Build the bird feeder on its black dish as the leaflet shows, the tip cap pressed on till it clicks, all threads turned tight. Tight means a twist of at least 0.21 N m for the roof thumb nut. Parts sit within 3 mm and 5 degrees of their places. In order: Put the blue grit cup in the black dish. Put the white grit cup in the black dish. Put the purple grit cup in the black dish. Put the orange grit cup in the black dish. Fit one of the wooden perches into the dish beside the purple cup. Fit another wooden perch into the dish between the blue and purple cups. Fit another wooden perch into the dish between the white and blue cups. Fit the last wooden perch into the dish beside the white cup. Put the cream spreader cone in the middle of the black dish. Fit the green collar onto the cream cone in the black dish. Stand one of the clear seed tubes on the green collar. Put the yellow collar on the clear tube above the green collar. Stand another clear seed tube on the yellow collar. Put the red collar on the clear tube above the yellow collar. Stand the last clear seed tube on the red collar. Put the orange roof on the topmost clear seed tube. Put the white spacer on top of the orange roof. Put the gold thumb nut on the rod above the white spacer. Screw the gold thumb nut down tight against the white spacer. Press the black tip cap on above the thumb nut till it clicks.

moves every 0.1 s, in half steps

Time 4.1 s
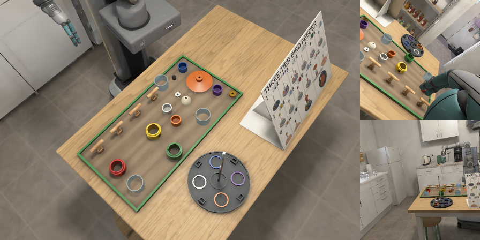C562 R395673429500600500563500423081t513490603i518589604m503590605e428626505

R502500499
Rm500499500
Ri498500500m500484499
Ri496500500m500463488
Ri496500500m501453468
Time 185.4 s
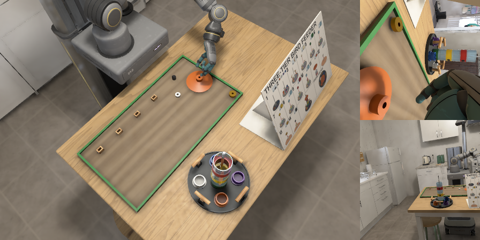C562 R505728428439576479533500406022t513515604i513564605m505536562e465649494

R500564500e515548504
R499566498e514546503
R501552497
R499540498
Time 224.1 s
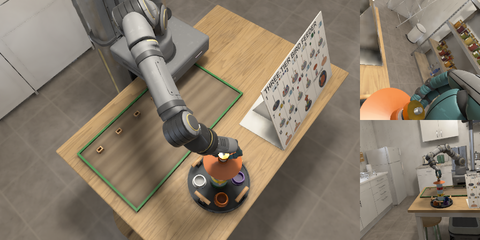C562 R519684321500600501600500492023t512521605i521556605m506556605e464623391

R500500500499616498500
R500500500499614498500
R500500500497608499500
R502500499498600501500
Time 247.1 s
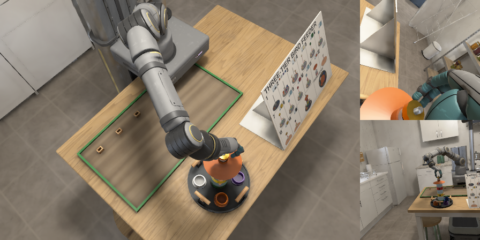C562 R519684321500600500597500526033t512517604i520563605m505562605e466631384

hold
hold
hold
R502500499500502500500t500502500i500498500m501498500
R502500499500506500500t500508500i500492500m501492500
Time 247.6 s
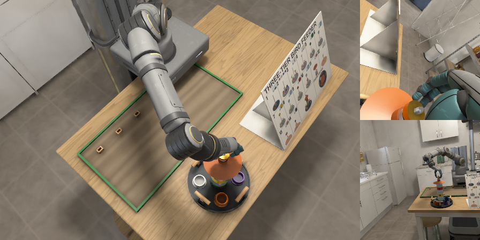C562 R519684321500600500596500527031t512518604i520561605m505561605e466632383

R502500499500508500500t500502500i500498500m500499500
R500498500500510500500t501505499i500499499m500499499
R501498502500510500500t501508498i499498499m500498499
R501500502500516500500t501510498m500497499
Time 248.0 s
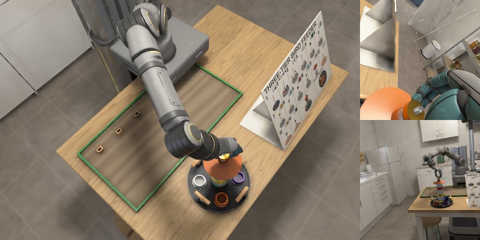C562 R519684321500600500598500522024t513521604i520558605m506558604e466630384

R503500501500542500500t501510498i499496500m500496499
R503498501500572500500t501510498
R503498501500598500500
R502500499500612500500
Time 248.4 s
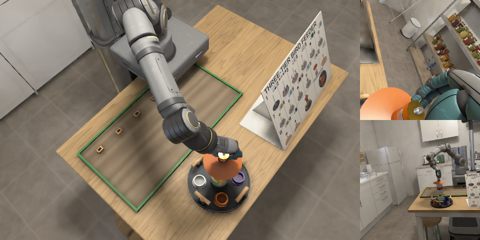C562 R519684321500600501599500484023t512521604i519557605m506557604e464623391

R500500500500616500500t502511498
R500500500500614500500
R500500500497608499500
R502500499497600499500i500497499
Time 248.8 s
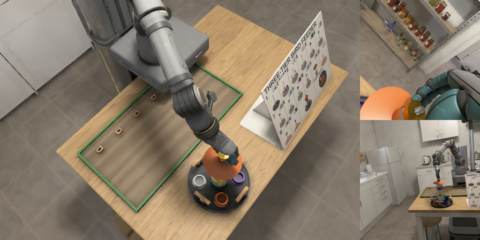C562 R519685321500600501571501430023t512522604i519557605m506557604e468613404

R502500499497594499500
R502500499499590498500
R502498499500590500500
R502500499500590500500
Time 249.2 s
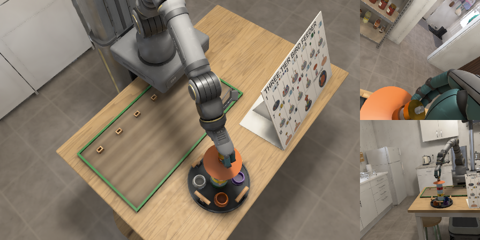C562 R519685321501600501529501404023t512522604i520558605m506558604e477610411

R502498499498594501500
R501498497497600502500
R501498497497610502500
R501498497497620502500
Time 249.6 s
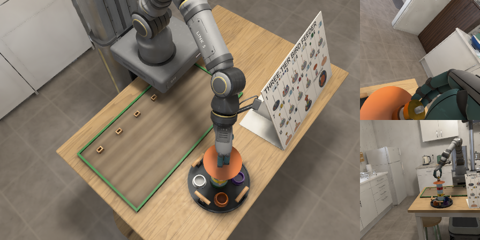C562 R519685321501600501475501403023t512522604i520558605m506558604e487612414

R501498497498622504500
R501498497498620504500
R501498497499616503500t503509498m499496499
R502500499499606503500
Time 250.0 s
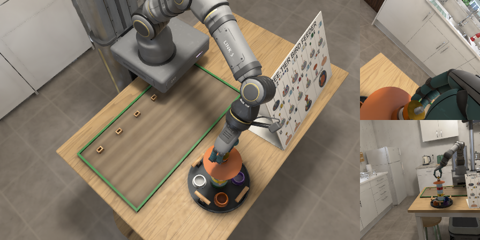C562 R519684321501600500421501439023t512522604i520557605m505558605e500622409

R500500500499576503500
Rt503511497i499495499m500495499
hold
R500498500500506500500
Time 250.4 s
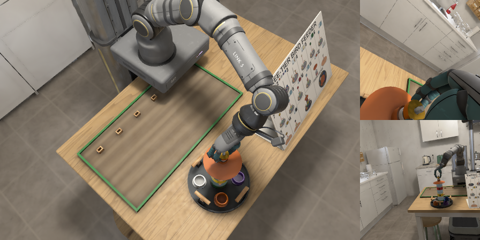C562 R519684321500600500408500460023t513522604i520557605m505558605e504630403

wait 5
R499498498
hold
hold
R499498498500498500500t501505499i500497499m500497499
R499498498500490500500t500501500i500501500m500500501
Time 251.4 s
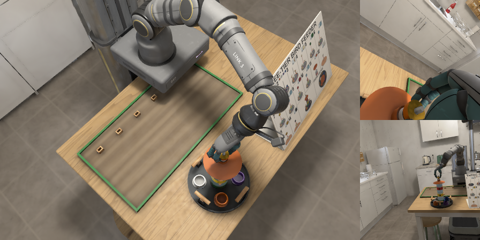C562 R519684321500600500408500460023t513522604i520557605m505558605e504631403

R499498498500466500500t500499500m500501500
R499498498500438500500t500499500i500502500m500502500e468442539
R497500499500416500500t500498499i500503500m500503499
R498500501500402500500t500498500i500503500m500503500
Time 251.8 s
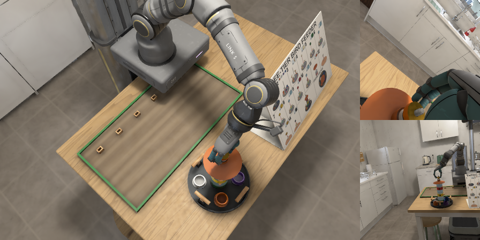C562 R519684321500600500426500433029t513518604i520560605m505560605e501624407

R498500501500390500500t500498500
R499500503500382500500t500499500
R501498502499380498500t500499500m500501500
R501498502499382498500i500501500
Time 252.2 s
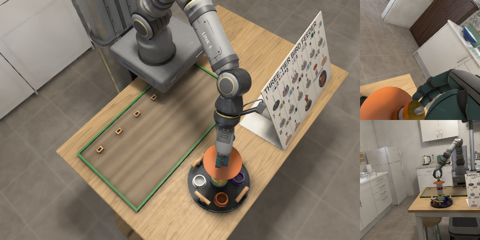C562 R519685321500600501480501402032t513517604i520562605m505562605e489613413

R500498500499388498500
R499498498499396498500
R498498497499400498500
R498496497499400498500
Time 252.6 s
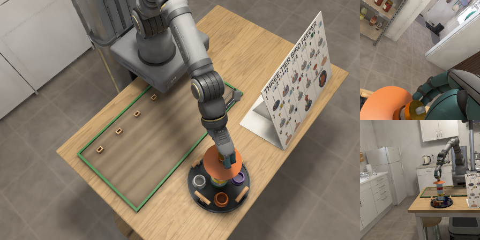C562 R519685321499600501538501407033t513517604i520562605m505562605e478610412

R498496497499394498500
R501496497501388497500
R501496497499380496500
R502496496501378494500
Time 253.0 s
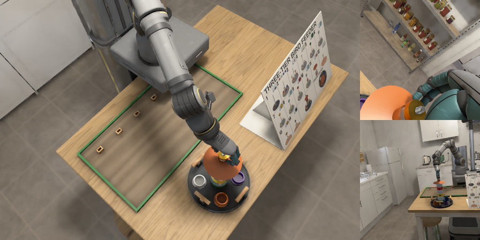C562 R519685321498600500584502446033t513517604i520562605m505562605e468613403

R501496497501382494500
R499496498502388496500
R499498498502396496500
R497500499502404499500
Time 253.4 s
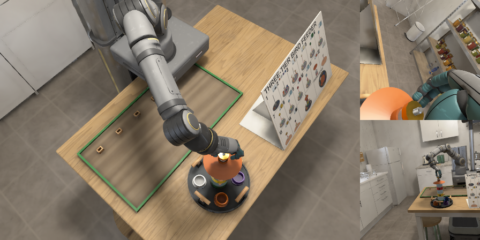C562 R519684321500600500600500505033t513517604i520562605m505562605e464623390

R497500499502432499500
hold
R498500501
hold
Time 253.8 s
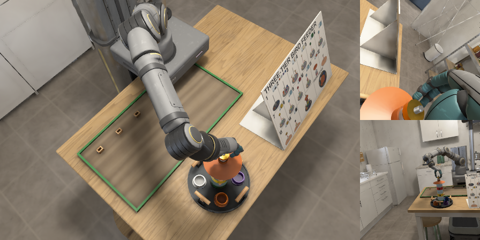C562 R518684321500600500596500527033t513517604i520562605m505562605e466632384

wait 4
R503500501
hold
hold
R503500501500502500500t500505500i500496500m500495500
R500500500500504500500t500510500i500490500m500489500
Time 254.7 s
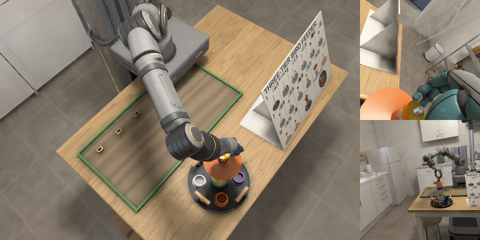C562 R519684321500600500596500527031t513518604i520562605m505561605e466632383

R500500500500508500500t500503500i500499500m500499500
R500498500500510500500t500506499i500500499m500500499
R500500500500510500500t501510497i499499499m500498498
R500500500500516500500
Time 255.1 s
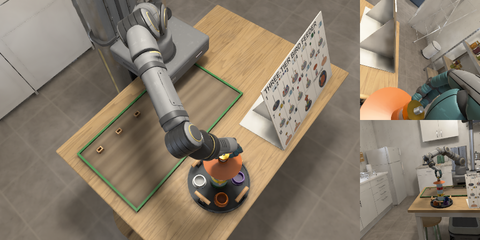C562 R519685321500600500597500522024t513521604i520559605m505558605e466630384

R503498501500542500500t501510498i500496500m500495499
R503498501500572500500
R503498501500598500500
R501498502500612500500m500497499
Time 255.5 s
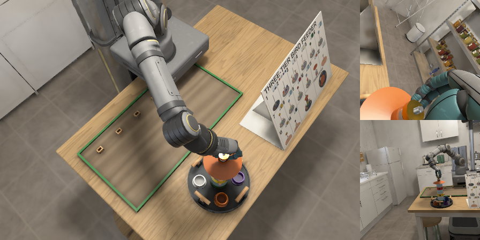C562 R519685321500600500600500491023t512521604i520557605m505556605e464622391

R501500502500616500500t502511497
R501500502500614500500t503511497
R501500502499606498500
R501498502497600499500t504510498i499497499
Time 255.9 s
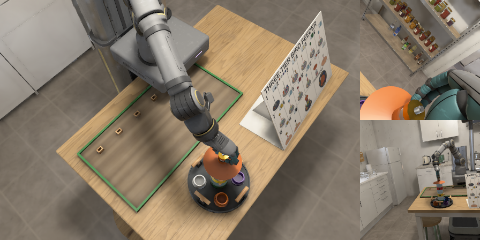C562 R519685321500600501576501435022t511522604i520557605m506557605e468613404

R503498501497594499500
R503498501500590500500
R504498499500590500500
R504498499500590500500
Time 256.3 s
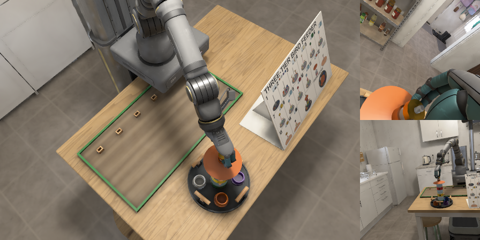C562 R518685321501600501535501406022t512523604i520558605m505557605e477610411

R504498499498594501500
R503498498497598502500
R503498498497608502500
R503498498497618502500t505508498i499495499m500496499
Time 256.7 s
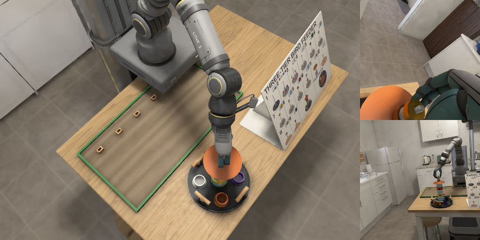C562 R519685321501600501482502402022t512523604i520558605m505557605e487612414

R503498498498622504500
R503498498498620504500
R503498498498616504500
R504498499499606503500
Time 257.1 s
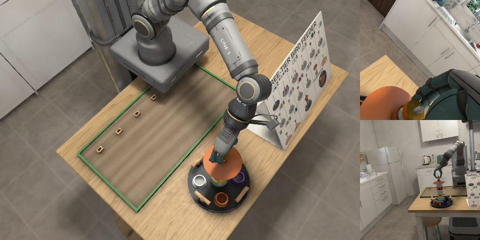C562 R519685321501600500426501433023t513522604i519557605m505557605e500622409

R504498499499576503500
hold
R502498499
R502498499500506500500
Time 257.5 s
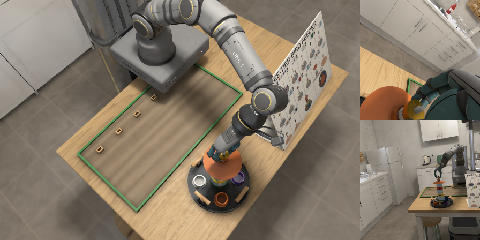C562 R519685321500600500408500460023t513522604i519558605m505557605e504630403

hold
hold
R502498499500496500500t502505499i500498499m500498499
R501498497500488500500t499500500i500499500m500499500
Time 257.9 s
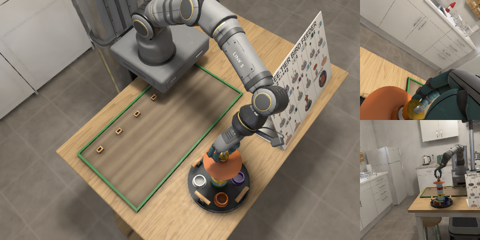C562 R519685321500600500408500461023t513522604i520558605m505557605e504630403

R501498497500464500500t500499500i500501500m500501500
R501498497500438500500t500498500i500502500m500502500
R502500499500414500500t501498500i500502500m500503500e455430548
R501500502500402500500t501498500i500503500m500503500
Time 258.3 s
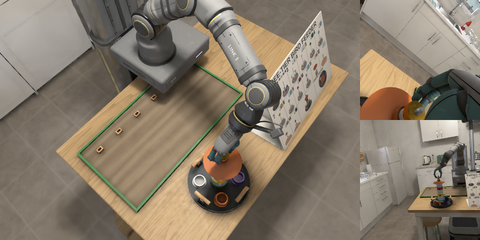C562 R519685321500600500422500438028t513519604i520560605m505559605e501624408

R499500503500390500500t500498500i500501500
R498498501500382500500t500498500
R500498500500380500500t500498500m500501500
R500498500499382498500i500501500
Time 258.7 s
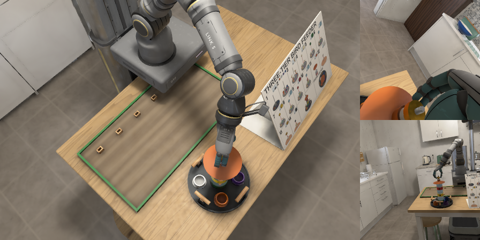C562 R519685321500600501473501404032t513517604i520561605m505562605e490613413

R500498500499388498500
R499498498499396498500
R498496497497400499500
R499498496499400498500
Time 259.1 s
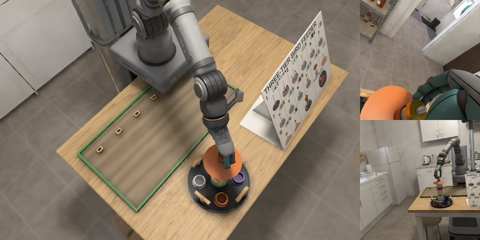C562 R519685322499600501532501405033t513517604i520562605m505562605e478610412

R499496496499394498500
R501496497501388497500
R501494497501382494500
R502494496501378494500
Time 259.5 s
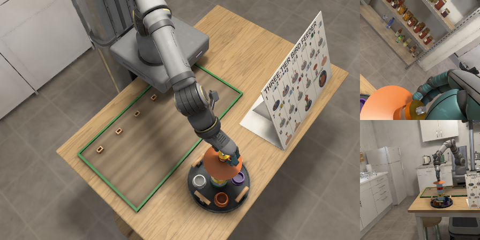C562 R519685322498600500579502439033t513517604i520562605m505562605e468613403

R501496497501382494500
R501498497501388494500
R499498498502396496500
R499500498503406498500
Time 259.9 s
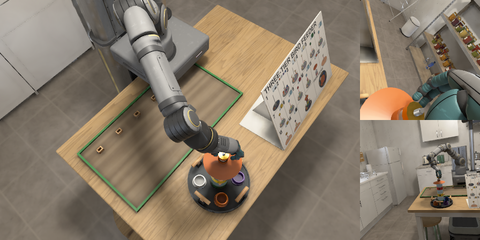C562 R519684321500600500600500498033t513517604i520562605m505562605e465623390

R497500499502432499500
hold
hold
hold
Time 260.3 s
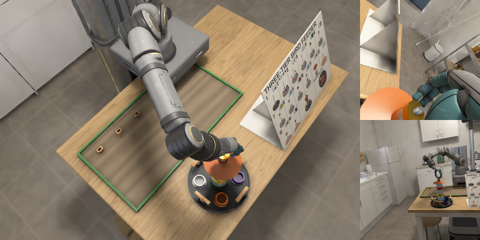C562 R519685321500600500596500527033t513517604i520562605m505562605e466631384

R500500500
hold
R500500500500502500500t500506500i500495500m500494500
R502500499500504500500t500510500i500490500m500489500
R502498499500508500500t500503500i500499500m500499500
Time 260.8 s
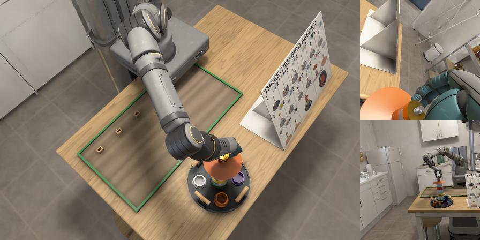C562 R519685321500600500596500526024t513520605i520557605m505556606e466631384

R502498499500508500500t500506499i500501500m500500499
R500500500500510500500t501510497i500499499m500499498
R501500502500510500500
R503500501500528500500t501511497i500495499m500495499
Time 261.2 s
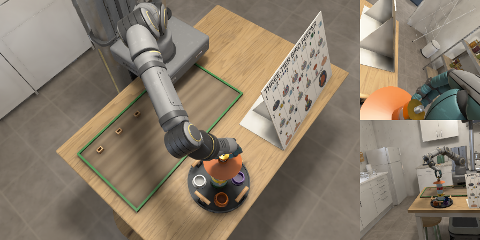C562 R519685321500600500598500521023t512522604i520558605m505557604e466630385

R503498501500556500500t501510498
R503498501500586500500
R501498502500608500500t502511498
R501498502500616500500m500497499
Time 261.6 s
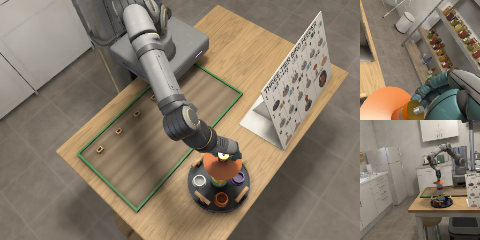C562 R519685321500600501597501476023t512521604i520556605m506556605e464621393

R501498502500616500500i499498499
R501500502499612498500
R501500502499604498500
R503500501497598499500
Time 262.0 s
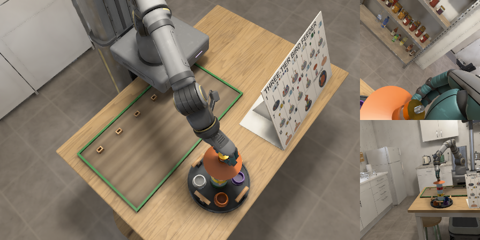C562 R518685321500600501566501425023t512522604i520557604m506557605e470612405

R503498501497592499500
R504498499500590500500
R504498499499588498500
R504500499498592501500
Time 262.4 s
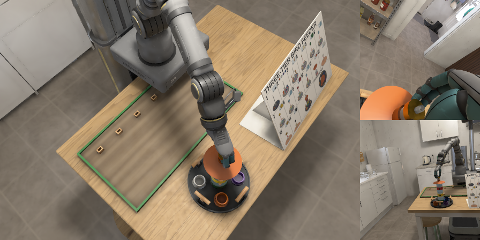C562 R519685321501600501523501403023t512522604i520558604m506557605e478610412

R503498498498596501500
R503498498497604502500
R503498498497614502500t504510498i499496500
R503498498497620502500e579550477
